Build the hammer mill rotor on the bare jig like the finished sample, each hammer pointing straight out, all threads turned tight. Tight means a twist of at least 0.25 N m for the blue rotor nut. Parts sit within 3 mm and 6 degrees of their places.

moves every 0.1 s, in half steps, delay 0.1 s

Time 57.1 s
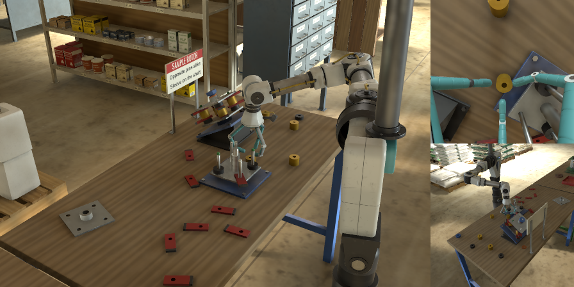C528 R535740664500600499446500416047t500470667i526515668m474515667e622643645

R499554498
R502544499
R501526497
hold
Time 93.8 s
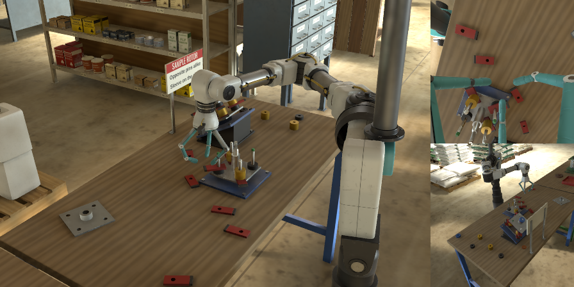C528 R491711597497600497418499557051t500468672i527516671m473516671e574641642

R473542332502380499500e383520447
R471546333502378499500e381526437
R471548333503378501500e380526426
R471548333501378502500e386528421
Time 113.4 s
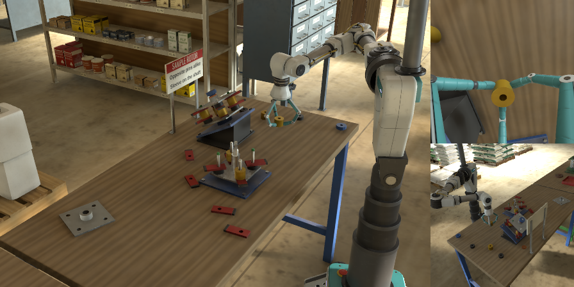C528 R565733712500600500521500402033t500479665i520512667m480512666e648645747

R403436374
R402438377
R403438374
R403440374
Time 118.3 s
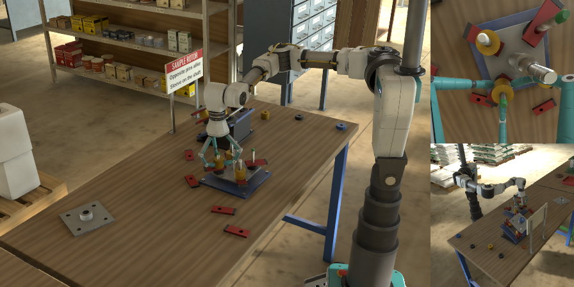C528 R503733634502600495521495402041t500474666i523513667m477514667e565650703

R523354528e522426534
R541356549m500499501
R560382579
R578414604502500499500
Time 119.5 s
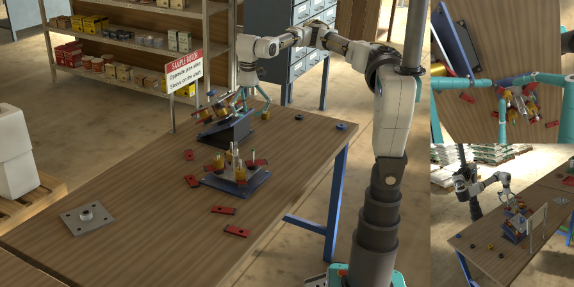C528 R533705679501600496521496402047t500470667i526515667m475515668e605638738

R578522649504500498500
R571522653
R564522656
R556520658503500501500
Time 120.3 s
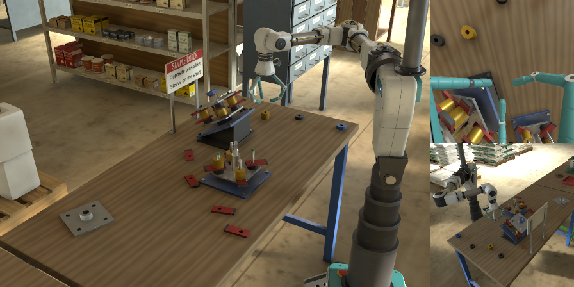C528 R552712728501600497521497402047t500470667i526515667m475515668e642642747

R528538661504500500500
R526554653
R522578632
R520596606
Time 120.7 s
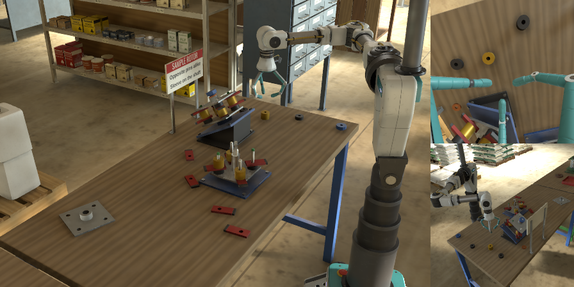C528 R556718754501600497521497402047t500470667i526515667m475515668e648643747

R514594567
R507578537e489508501
R505552513504500503500e489504501
R501534502
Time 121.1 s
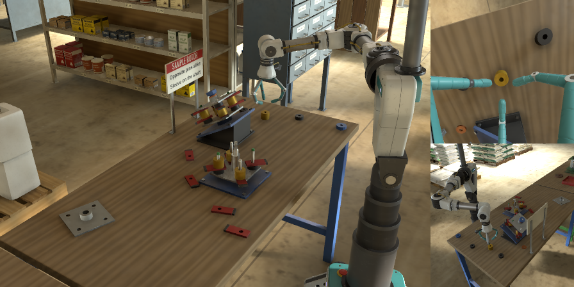C528 R558733769501600498521498402047t500470667i526515667m475515668e647645747

hold
R501506497503500501500
hold
R503498496
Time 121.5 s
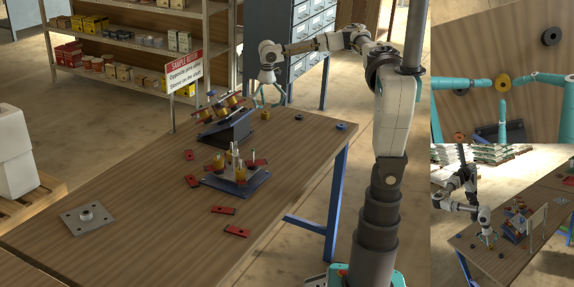C528 R558738769500600499521499402047t500470667i526515667m475515668e646645747

R503498496
hold
R501500497
R499514494
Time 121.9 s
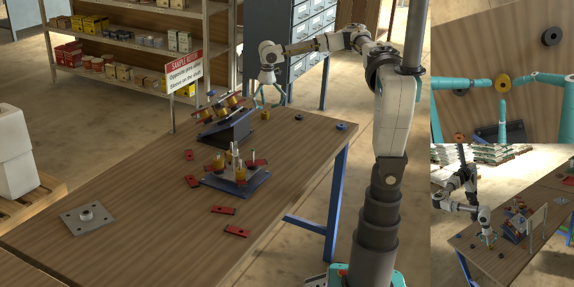C528 R558738769500600500521500402047t500470667i526515667m475515668e646645747

R499530489
R499550489
R501560493
R503558496
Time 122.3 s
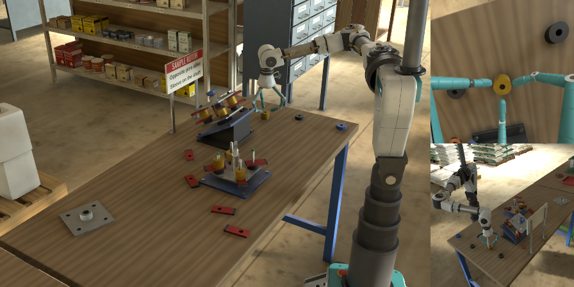C528 R558744768500600500521500402047t500470667i526515667m475515668e645646747

R502546499
R501528497
R501512497
hold
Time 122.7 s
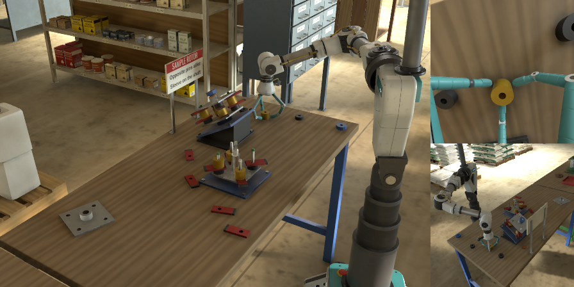C528 R558751768500600500521500402047t500470667i526515667m475515668e643647747

hold
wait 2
Rt500502500i498499500m503499499
Rt500505500i496498500m505497499
Rm504497500
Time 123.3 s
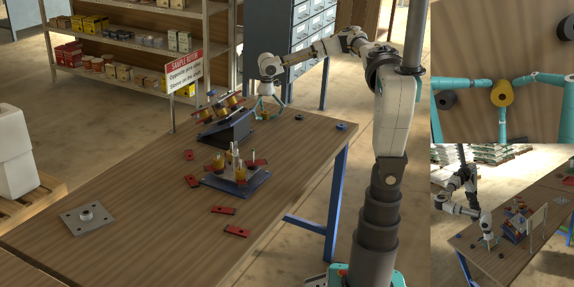C528 R558752768500600500521500402044t500471667i525514667m476514667e643647747

Rt500505500i496498500m504498500
Rt500505500i496498500m500500501
Rt500500501i496498500
Rt500503499i497498499m505497498
Rt500509494i490494494m513493493
R501494497t500513492i487492492m516491491
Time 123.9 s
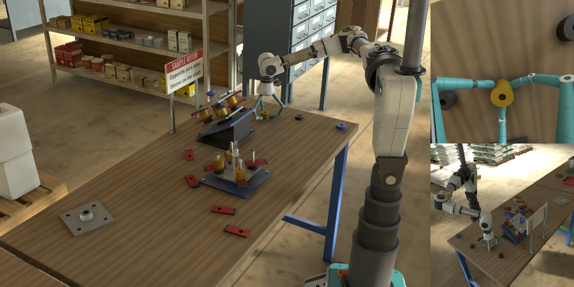C528 R558751768500600500521500402035t500476668i521512668m479512668e643647747

R502474495
R504450489500498500500i486493493
R507416465500494500500i485492492m516490492
R511394434500488500500t500513494i483491491m518489490
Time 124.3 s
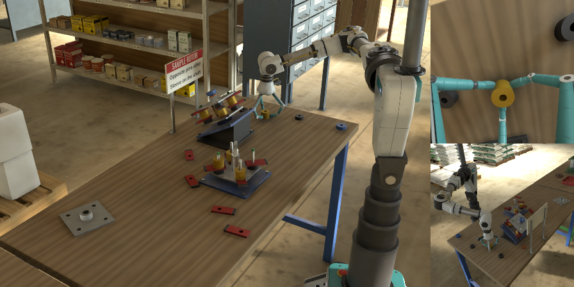C528 R558749768500600500521500402033t500479665i520512667m480512667e644647747

R519394396500482500500t500514492i481489489m520488488
R523410365500476500500
R524432344500468500500t500514493
R520448333500464500500
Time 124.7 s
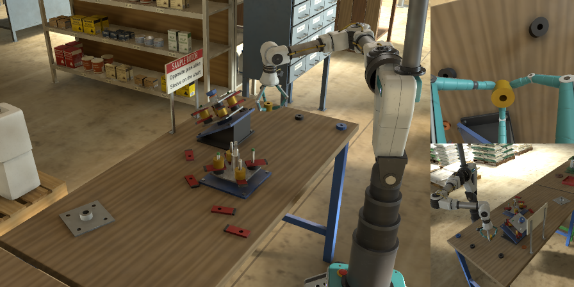C528 R560734755500600500529500404032t500479665i520512667m480512667e651644747

R511458326499460498500
R499462326499456498500
R486464326499452498500e442500505
R475464327497450499500e420498502
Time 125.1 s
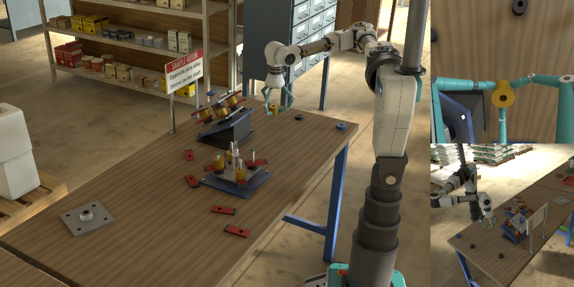C528 R563727728500600501549501413032t500479665i520512667m480512667e652643747

R465464329497450499500
R457464331499450498500
R449464333500450500500
R443464334500452500500
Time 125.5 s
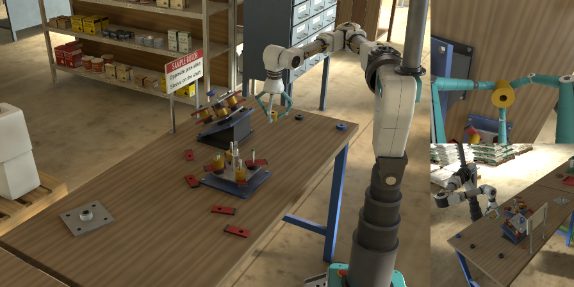C528 R558722702500600500571500429032t500479665i520512667m480512667e637643747

R439464336498454501500
R437464337498458501500t500513494i481489488e346488448
R437464337498462501500e346484435
R437468337498466501500e348484422
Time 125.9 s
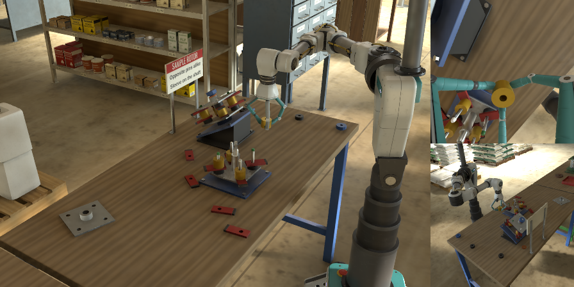C528 R548717676500600500586500450032t500479665i520512667m480512667e611643741

R437476341500472500500e355490412
R442488350500478500500e372496412
R455508384498484501500e407506428
R471522421498490501500
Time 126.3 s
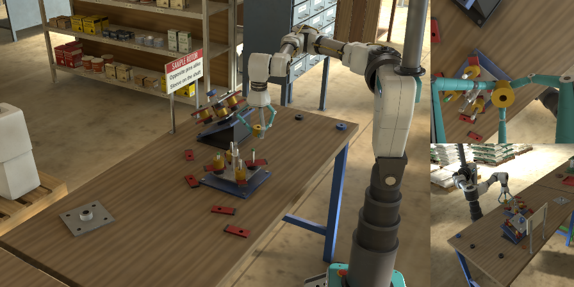C528 R538713651501600501594500465032t500479665i520512666m480512667e587641727

R488528459t500513495i480490488m521489487
R495524482
R499514494
R501506497
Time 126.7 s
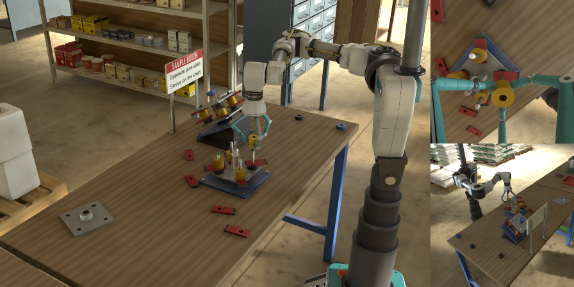C528 R535717641501600500595499469032t500479666i520512666m480512667e579643720

hold
hold
hold
R502506499498500496500
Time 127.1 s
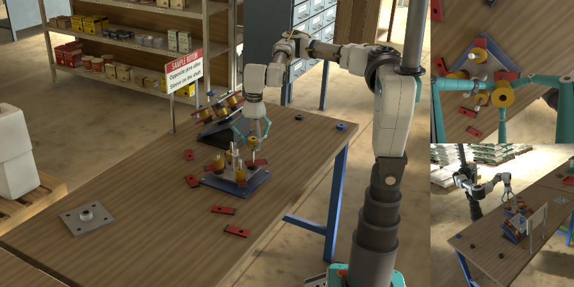C528 R534719641500600500595500469032t500479666i520512666m480512667e579643720

R503518501497500495500
R503528501497500495500
R502538499498500496500
R503554496
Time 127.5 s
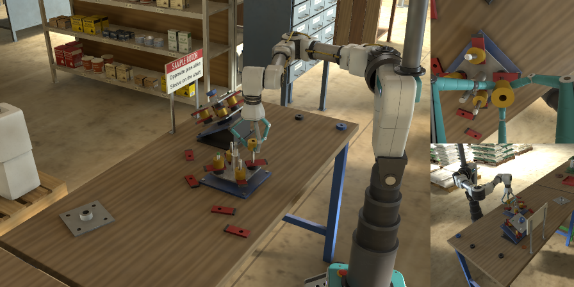C528 R535722641503600499595497469032t500479666i520512666m480512667e579645721

R503568496
R501568497
R502556499
R502534499
